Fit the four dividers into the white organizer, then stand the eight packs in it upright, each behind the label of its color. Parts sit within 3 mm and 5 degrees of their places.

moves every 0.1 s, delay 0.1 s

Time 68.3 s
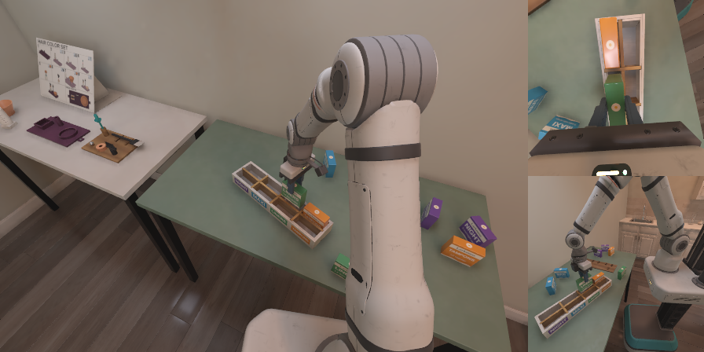C548 R525663384501600499429500430029e533537321

hold
hold
R501504501501501500500
R502508501
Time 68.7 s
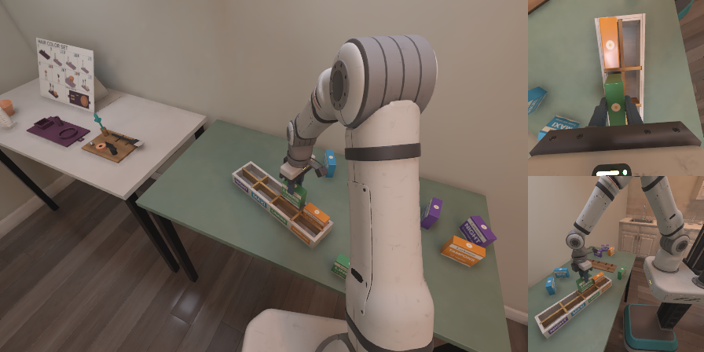C548 R526664384501600500429500430029e533537321

R502515500
R501520501
R500523500500501501500
R500520500
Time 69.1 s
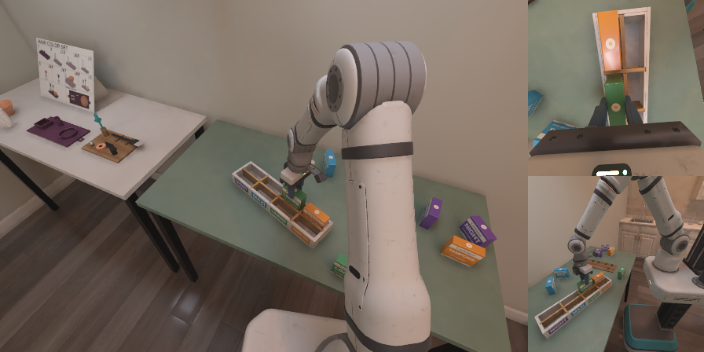C548 R526671384500600500428500431029e532541325

R500514499500500500500
R500508500501500499505
R499504500500500500500
hold
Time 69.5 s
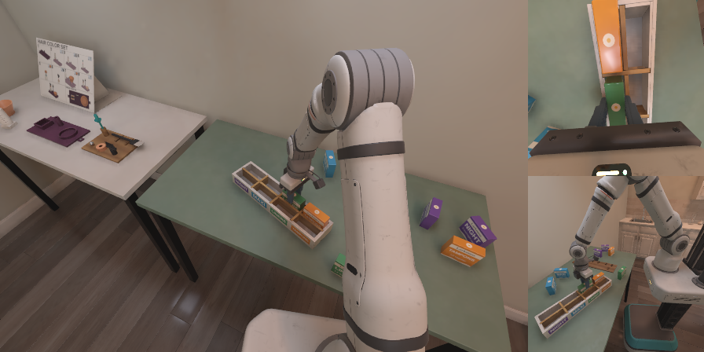C548 R526676384500600500428500431034e532543328

hold
hold
hold
R501487500
R502474500
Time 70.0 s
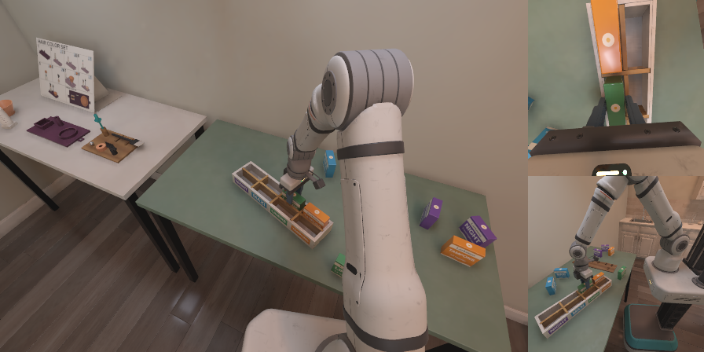C548 R526675384500600500428500431034e532543327

R507464497501499500500
R515463493500498500511
R531469489500498500500
R544478484500498500500
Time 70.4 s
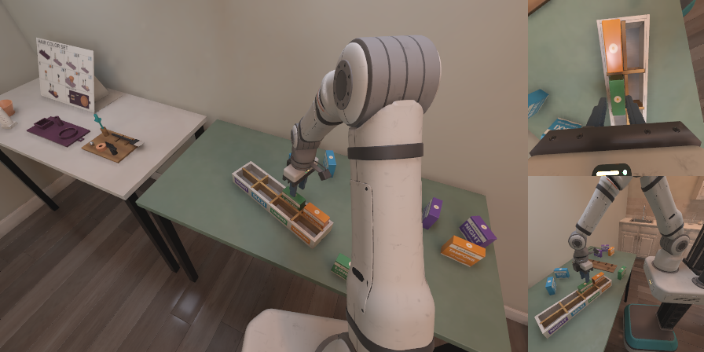C548 R530661383500600500429500430037e537534318

R552486482500497500500
R553491481500497499500
R553495481500497499500
R554497481500497499500
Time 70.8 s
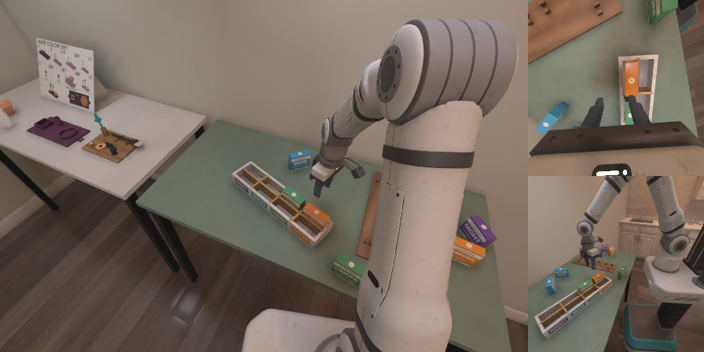C548 R551656375500600501432501427045e546529310

R554499481500497500500
R554500481499497500500
R554500481500497499500
R554500481500497499500
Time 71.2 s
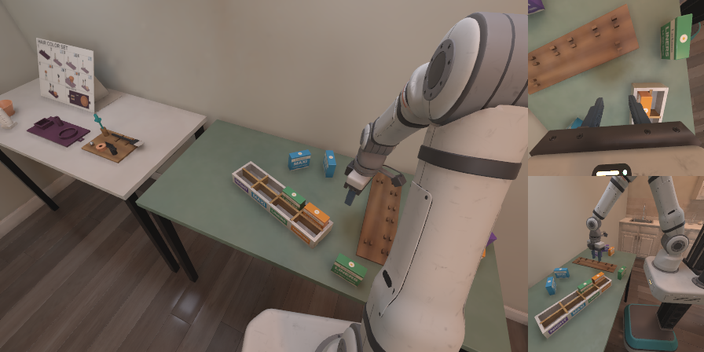C548 R574655367500600500435500424045e556528306

R554501480500497499500
R554502481500497500500
R554502481500497499500
R554502481500497499500
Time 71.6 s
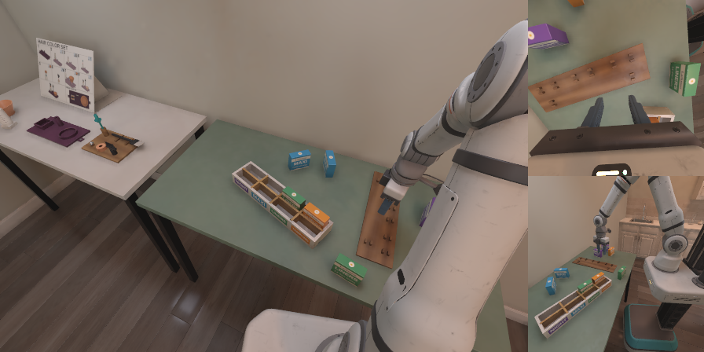C548 R596656358500600501438501421045e567529303

R553503481500497499500
R553504481499497500500
R554504482
R554506481500498499500
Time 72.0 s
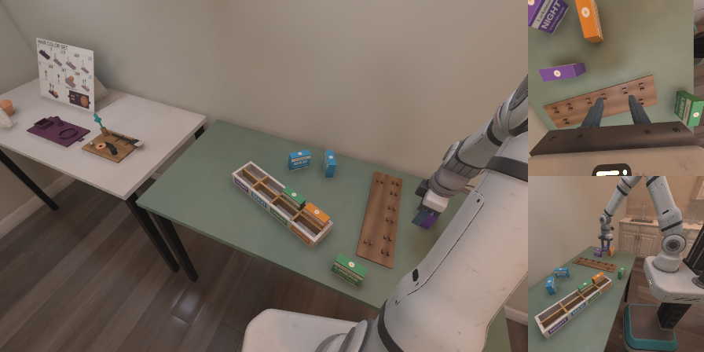C548 R618657350500600500442500419045e578532301

R554508481500497499500
R553510481500497499500
R550513483500497499500
R544516484500497499500
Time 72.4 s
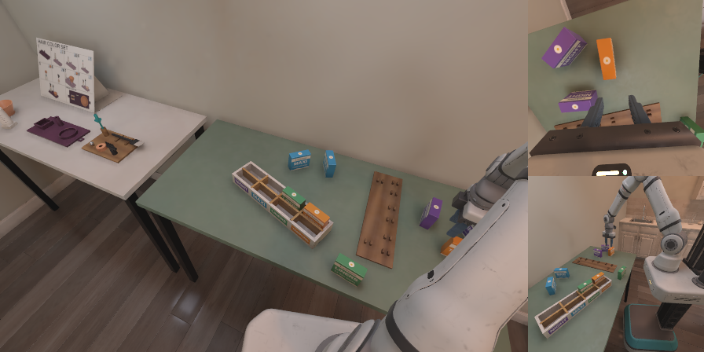C548 R640661342500600501445501417045e591538299

R531517489
R517516494500499500500
R506510498
R502504499
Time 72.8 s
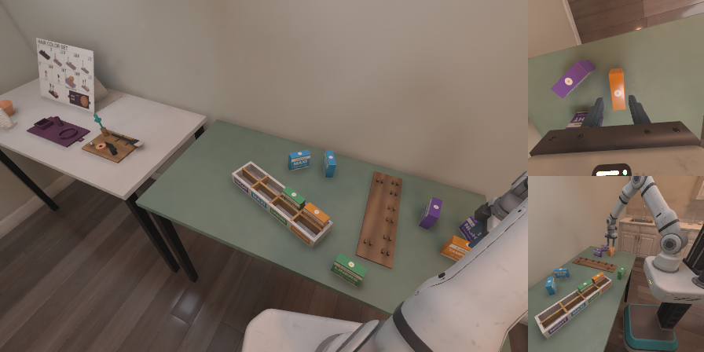C548 R652668338500600501447500415045e598544300

hold
hold
hold
R499502498
R499505496500501500500
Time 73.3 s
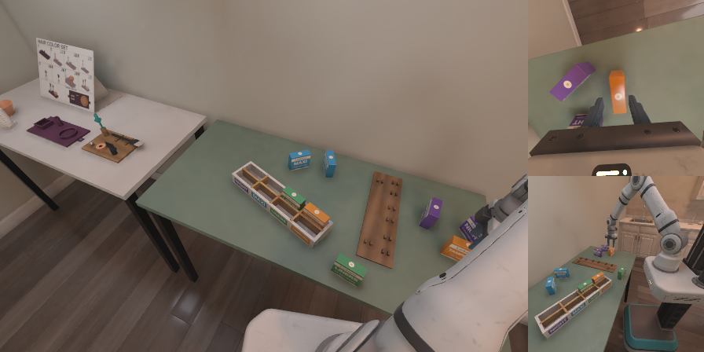C548 R652668338500600501447501415045e598544300

R499509497
R500511499
R499515500
R500517500500500500490
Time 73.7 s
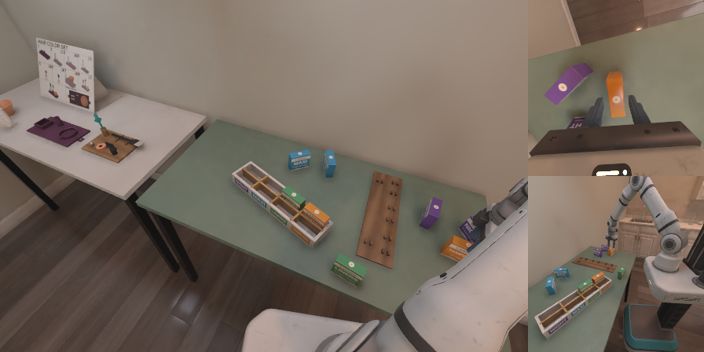C548 R652672337500600501446501416045e600546300

R500514500
R500509500
R500504500
hold
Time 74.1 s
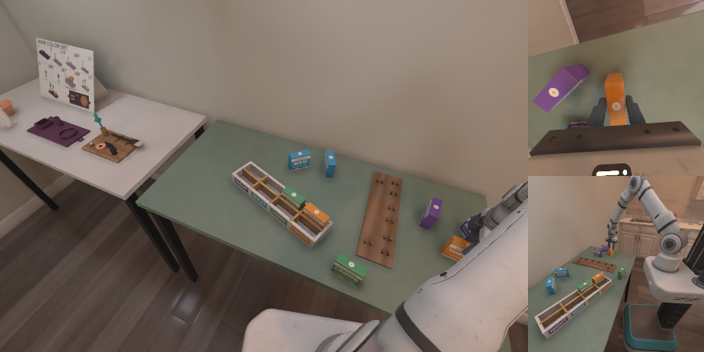C548 R651677337500600501446501416035e602548302

hold
R500500500500500499493
hold
hold
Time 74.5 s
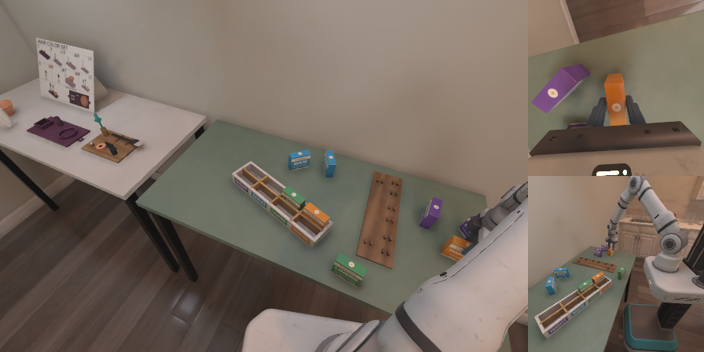C548 R652677337501600501446501416030e602548302

hold
R500500499500500501497
hold
R500500500500500500500
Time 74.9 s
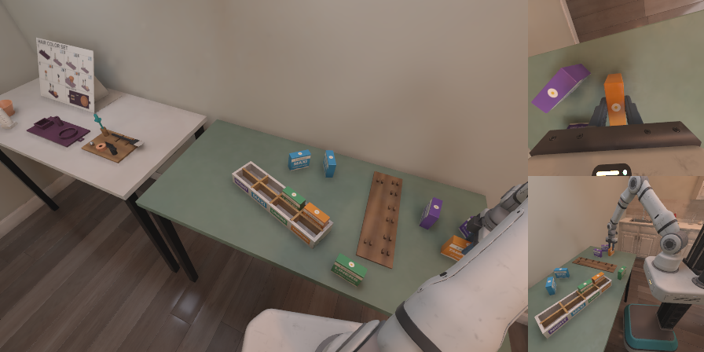C548 R652677337500600501446501416029e602548302

hold
hold
R498487500
R494474501500501500500
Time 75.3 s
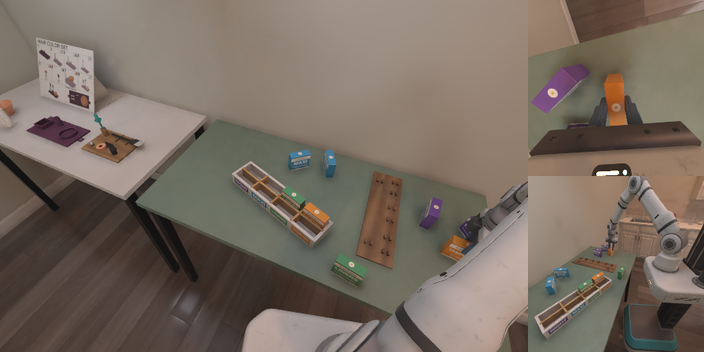C548 R651676337501600500446501416029e601547301

R483463503500502500500
R471461505500503500500
R461464507500503500500
R454470508500503501500
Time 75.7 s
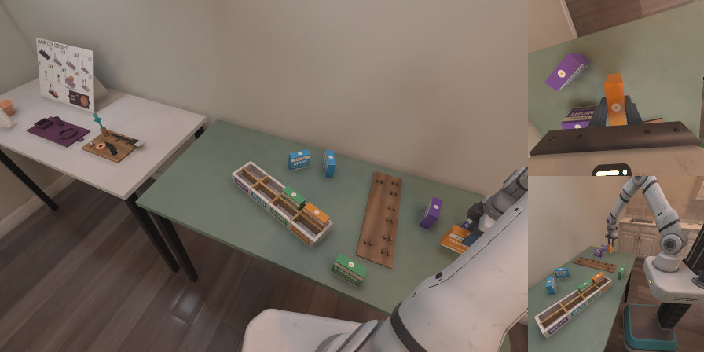C548 R641661339501600501443501418029e589536298

R450478509500503501500
R448483509500503500500
R446487509500503500500
R445488509500503501500
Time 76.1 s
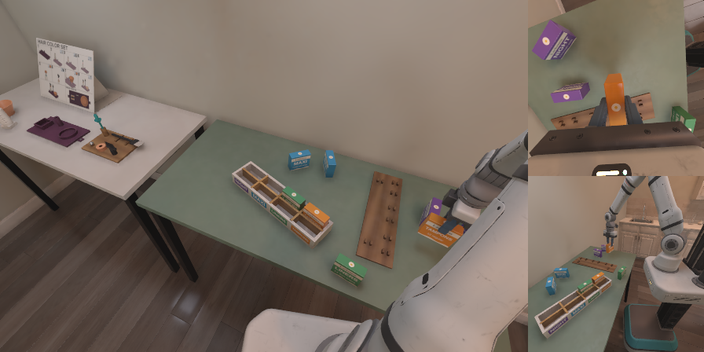C548 R619653343501600501440501420029e575528295

R445491510500503501500
R445493510499503501500
R445495510499503501500
R445496510500503501500
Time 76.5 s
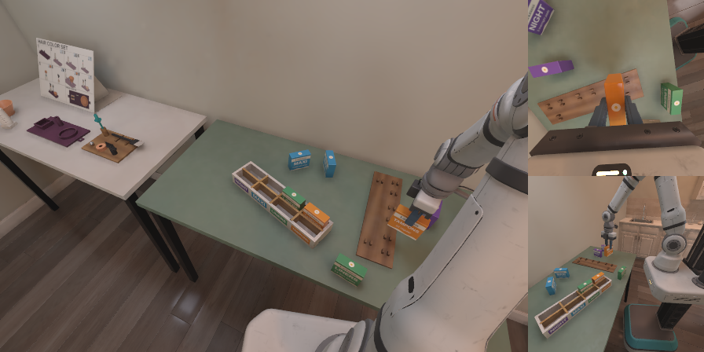C548 R597650347501600500437500423029e563524294

R445497510
R444498509500503501500
R444498510500503501500
R444499510500503500500
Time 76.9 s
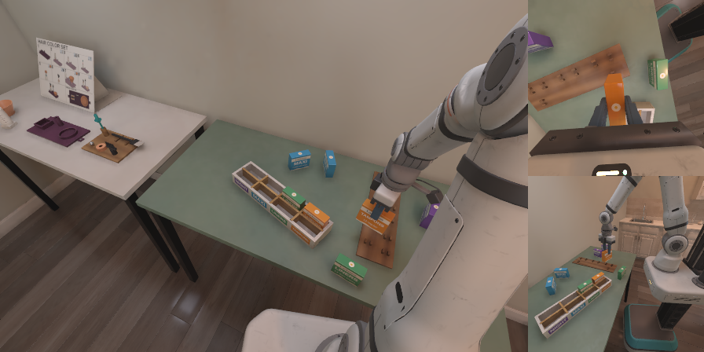C548 R574649351501600500434500425029e553521293

R445500510500503500500
R445501510500503501500
R445503510500503501500
R446504510500503501500
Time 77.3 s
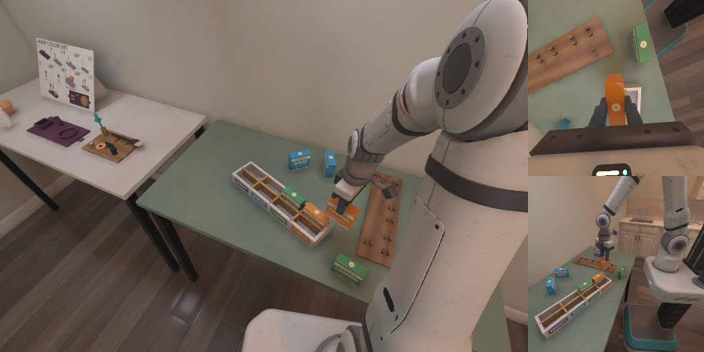C548 R551649356501600500430501428029e544521295

R453506509
R463509507500502501500
R479518504
R491526503
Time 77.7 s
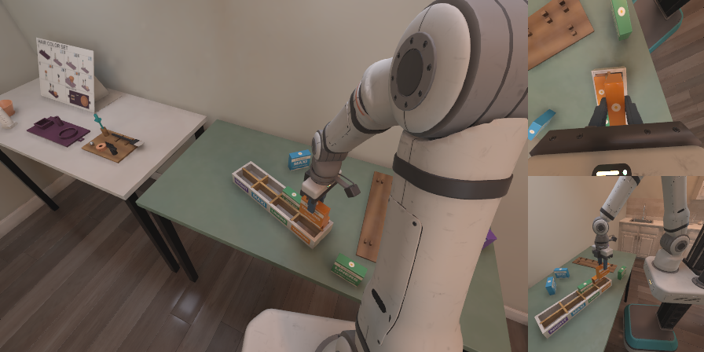C548 R535654359501600500428500430029e538523300

R498527501
R500522500
R500512499
hold
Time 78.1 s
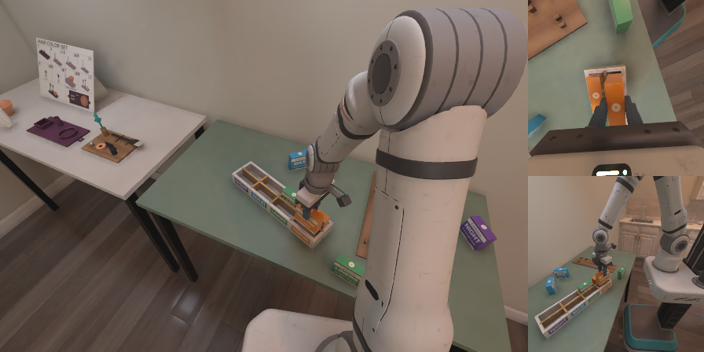C548 R535663359500600500428500430029e538527307

R500500500
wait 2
R500504500
R500509500
R500516500501500499500
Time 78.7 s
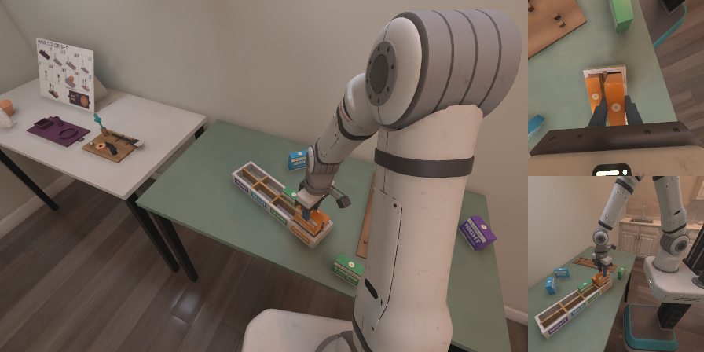C548 R535664359500600500428500430029e537528309

R500521500
R500523500
R500521500
R500515500
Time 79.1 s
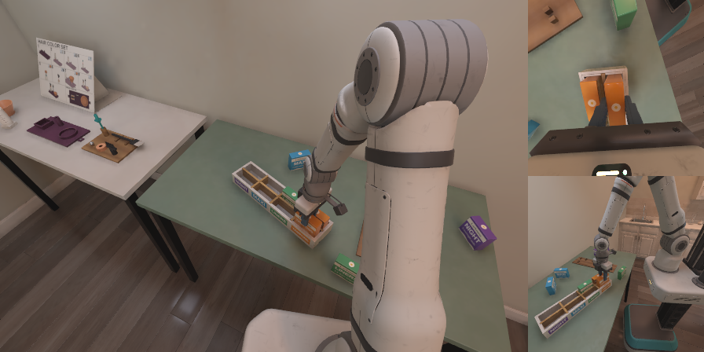C548 R535673359501600501428501430029e537533316

R500509499500500500505
hold
hold
hold
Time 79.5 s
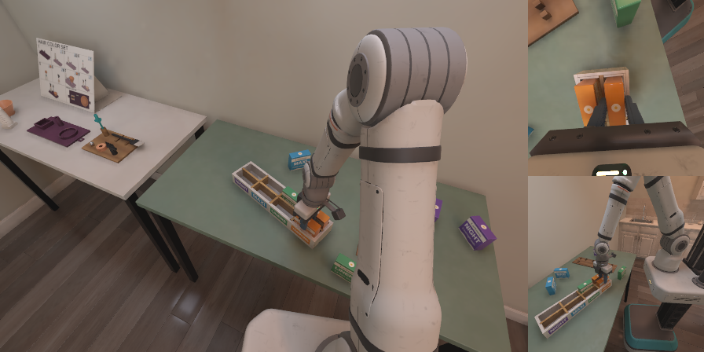C548 R535676359501600501428501430034e536534318

R500500500
hold
hold
R500489500
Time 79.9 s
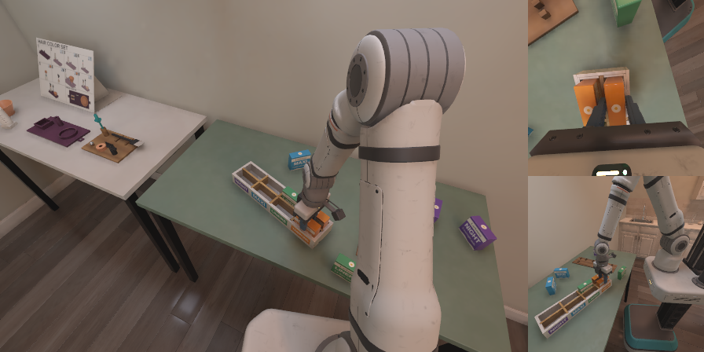C548 R535676359501600501428501430034e536534318

R500478500
R500472500
R502474498499499500500
R508481489497498498500
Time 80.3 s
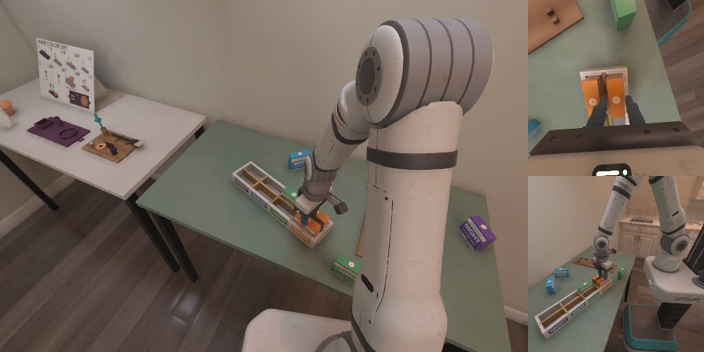C548 R535667359501600500429501430034e537529310

R516489477494497495511
R523494465492496491500
R528497458490494489500
R531499455490494489500
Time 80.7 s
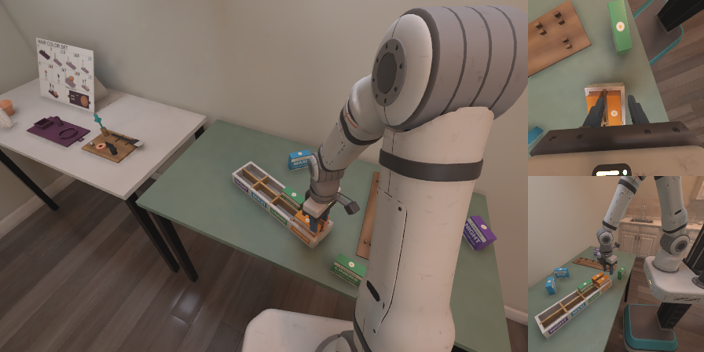C548 R543663346512599490433501426045e538526304

R532500455490494489500
R530503457490494489500
R526507462491495489500
R519510473493496492500
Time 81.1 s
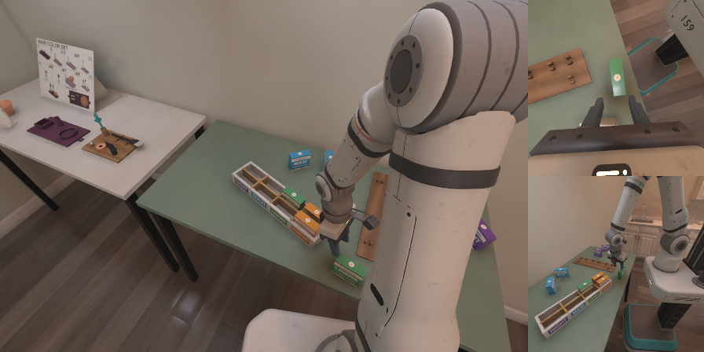C548 R556665328528594479439500420045e540525303

R511511485496497494500
R504507494
hold
R500500499
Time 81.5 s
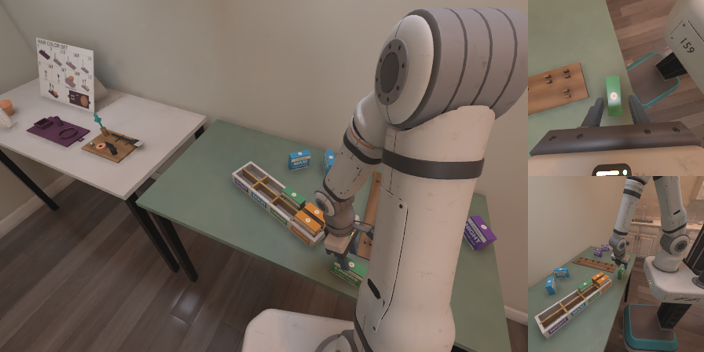C548 R558668324533591477442500419045e539527306

hold
hold
hold
R501502502499499500500
R502505504
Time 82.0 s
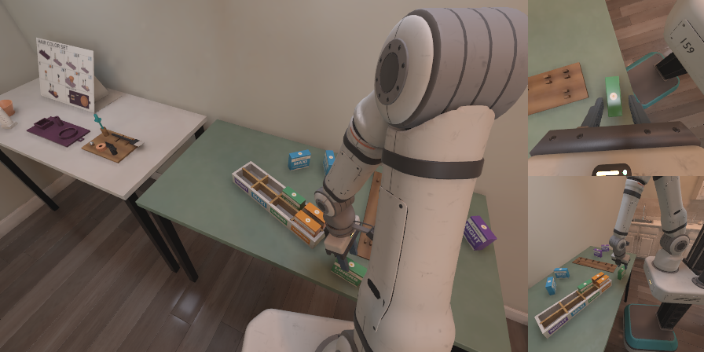C548 R558668324533591477442500419045e539527307

R502509504500499500500
R501512501
R500515500
R500517500500500500490
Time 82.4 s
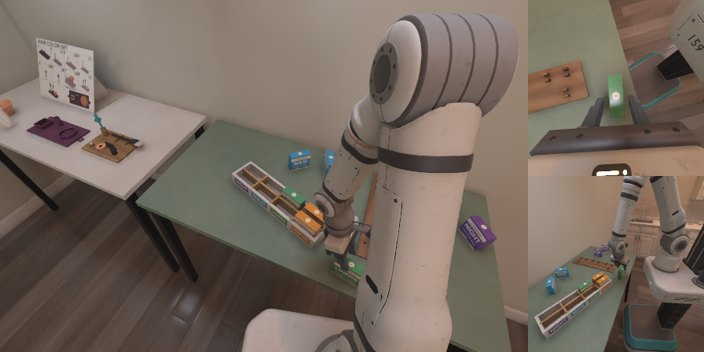C548 R559672325533591477443500418045e540530312

R500514500
R500509500
R500504500
hold
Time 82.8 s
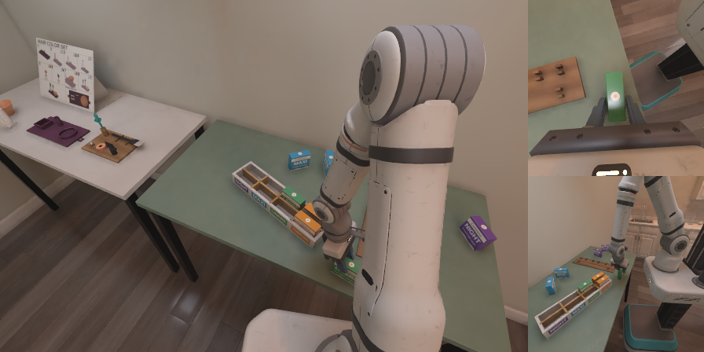C548 R559677325533591476443500418035e539533317

hold
R500500500500500500493
hold
hold
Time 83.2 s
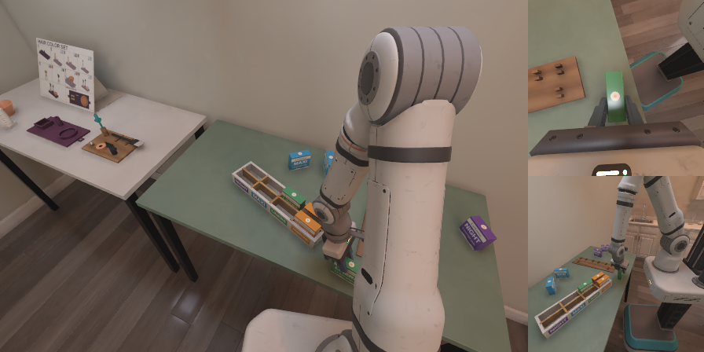C548 R559677325533591477443500418029e539533317

R499500499500500500497
hold
R500500500
hold
R500500500500500500496
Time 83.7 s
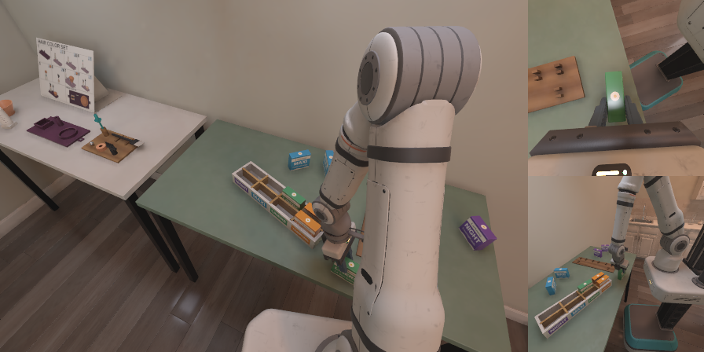C548 R559677325533591477443500418029e539533317

R500500500500500500508
R500493500
R499482501500501500500
R495469505500502500500
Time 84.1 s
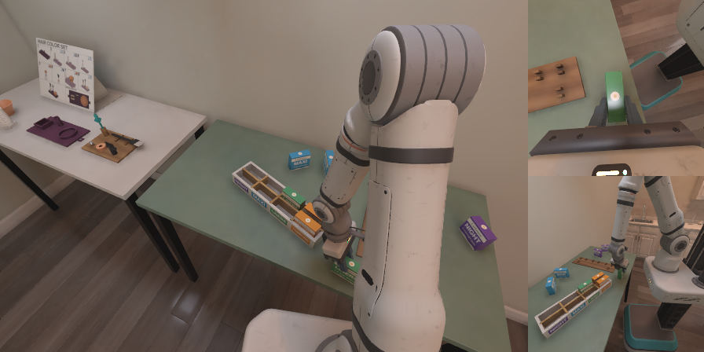C548 R559674325533591476442500418029e539531313

R490458512500503500500
R482456521500503500500
R476462529500504500500
R471471535499504500500
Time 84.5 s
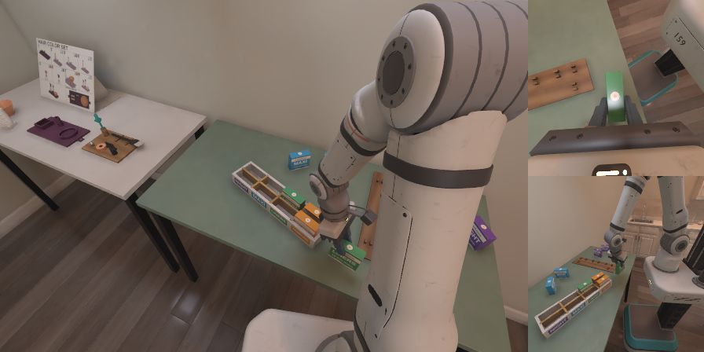C548 R552657334532591476439501421029e537524301

R468479539499504500500
R466485541500503500500
R465490542500503500500
R465493543500503500500
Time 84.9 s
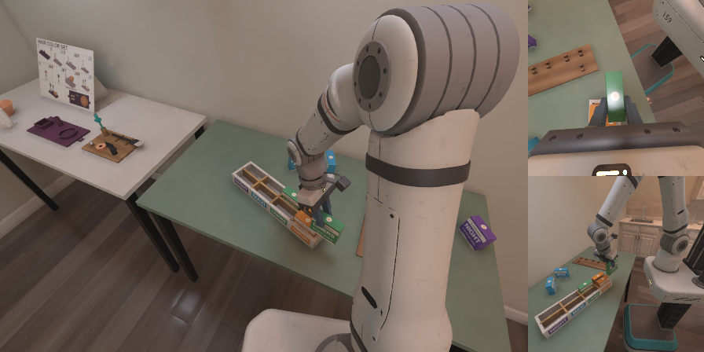C548 R539650350531591473435500424029e531527306

R464497543500504500500
R464499543501504500500
R465502542501504500500
R468505539
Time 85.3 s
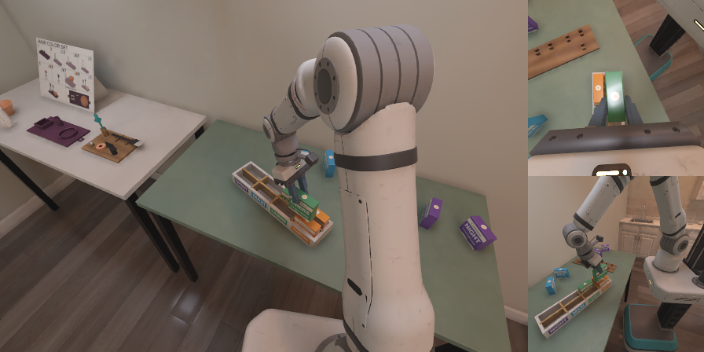C548 R524649368530591472431501428029e524535317

R473508533500502500500
R480515523500502500500
R491524511
R498528503
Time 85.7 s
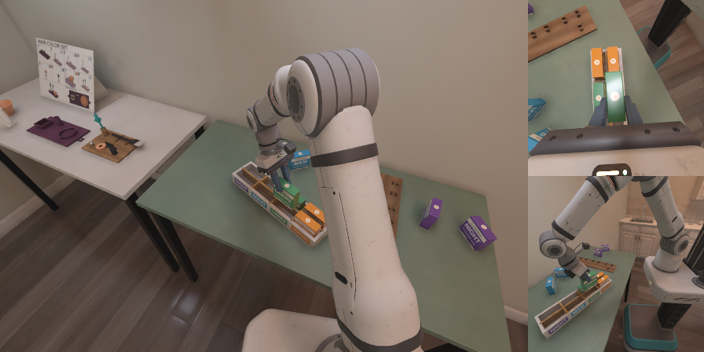C548 R515655378529591471429500430029e519544326

R501525500
R500517499
R500508499
hold
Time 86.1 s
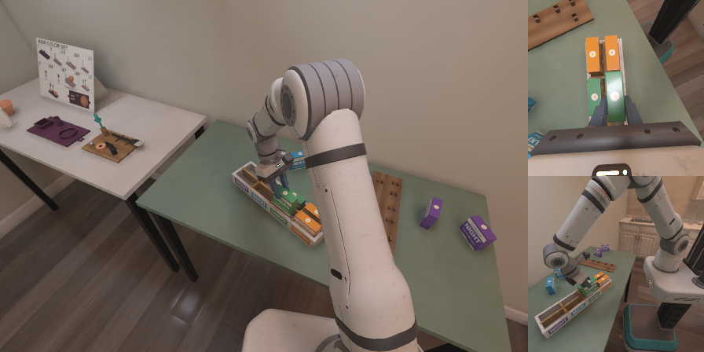C548 R515663378529591471429501430029e518548329

hold
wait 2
R501503500500501501500
R502508501
R502515501
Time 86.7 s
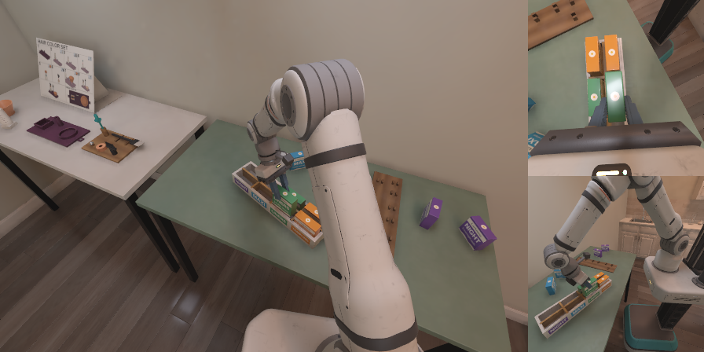C548 R516664378528591471428500430029e519548330

R501520501
R500521500
R500519500501500500500
R500513500
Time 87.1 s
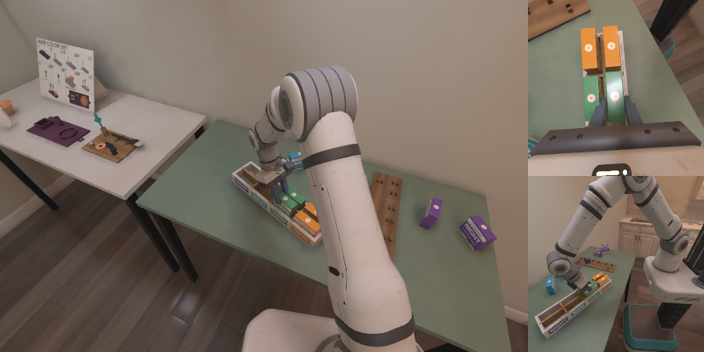C548 R516672379528591471428500430029e518553333

R500508499500500500510
R500504499500500500505
hold
R500500500
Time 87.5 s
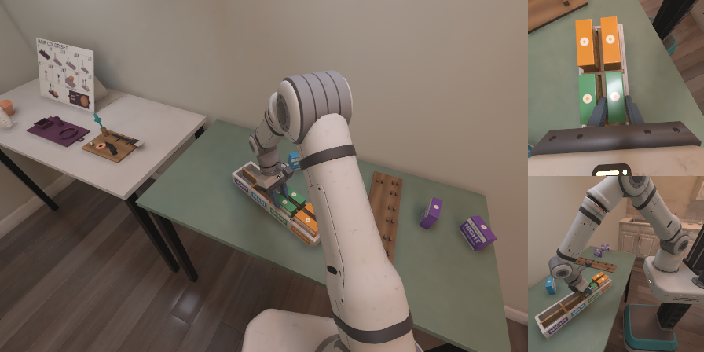C548 R516675378528592471428500430034e517554334

hold
hold
hold
R500487500
R501473500500499500500
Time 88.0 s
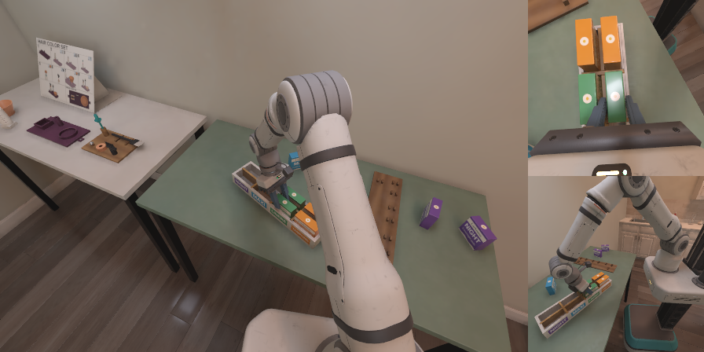C548 R516674378528591471428500430034e518553333

R504458500501495501500
R509453500501490502511
R523458501502486503500
R537469500502483503500
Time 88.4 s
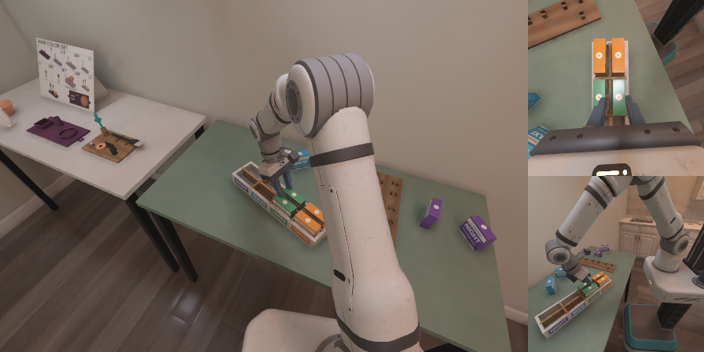C548 R521656379529593477437500422040e522542324

R547482499503481503500
R551491499503481504500
R552497499502481504500
R553500499501481504500
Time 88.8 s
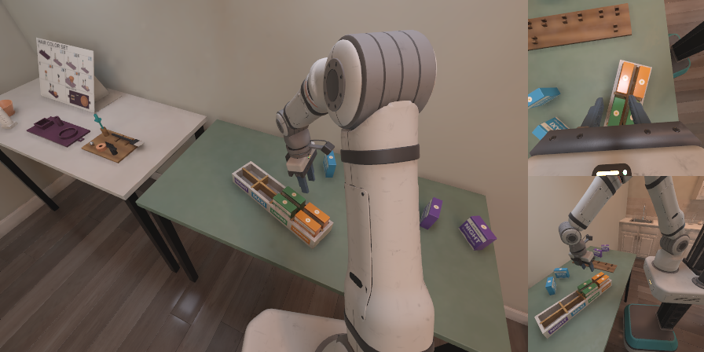C548 R541651378529595488461500408045e533534317

R552501499501480503500
R552500499502481504500
R552499499501481504500
R552499499501481504500
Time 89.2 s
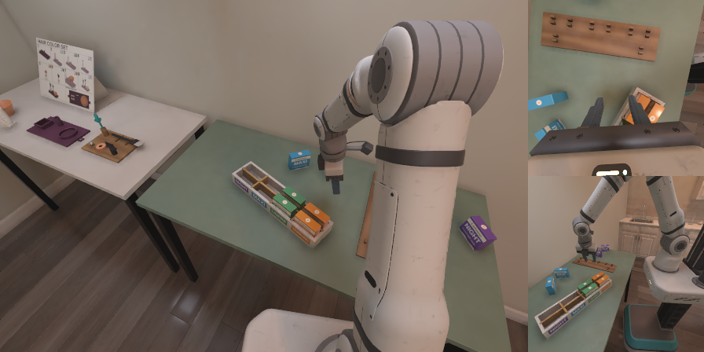C548 R563651378525597497487500401045e544531313

R552500498500480504500
R552500498500480504500
R552500498500481504500
R552501499500481504500
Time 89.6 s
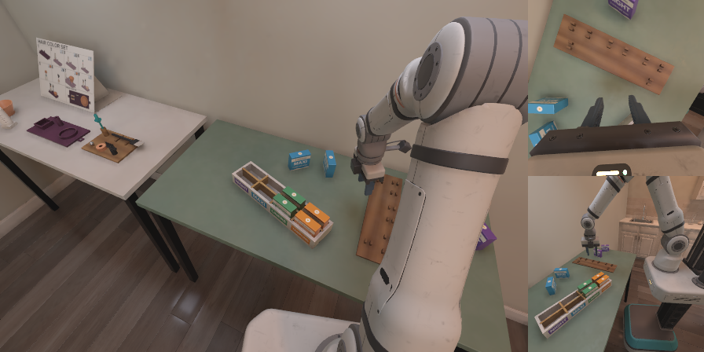C548 R584652376519598503515500401045e555530310

R551501498499481504500
R551502498499480503500
R552503498498480503500
R552504498498480503500
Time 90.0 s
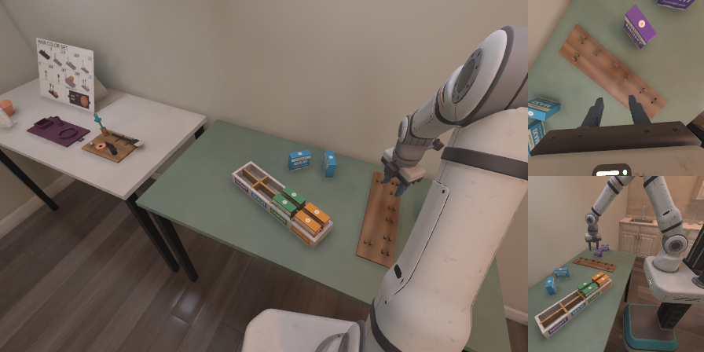C548 R606652376512599505542500409045e567533310

R551507497498481504500
R551508497498481503500
R550511497498480503500
R549514497497480503500
